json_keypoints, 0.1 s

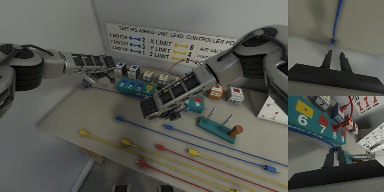R 420 -176 62, 38 -74 -55, -1 -59 80, 14. L 598 316 61, 17 75 -64, -98 22 0, 26. Base. Head 0 48. Camera 119 0 481, 67 0 -74, 0 -100 0
{"right": {"points": [374.0, -86.9, 127.4, 420.0, -166.2, 48.2, 419.7, -186.4, 75.4]}, "left": {"points": [578.0, 225.9, 137.9, 575.9, 321.1, 61.4, 620.6, 311.1, 61.4]}, "base": [0.0, 0.0, 0.000], "head": [-0.001, 0.839]}

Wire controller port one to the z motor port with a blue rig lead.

{"right": {"points": [371.5, -83.7, 125.3, 421.4, -169.0, 56.6, 417.9, -181.2, 72.0]}, "left": {"points": [577.9, 226.0, 138.2, 575.8, 321.2, 61.8, 620.5, 311.2, 61.8]}}
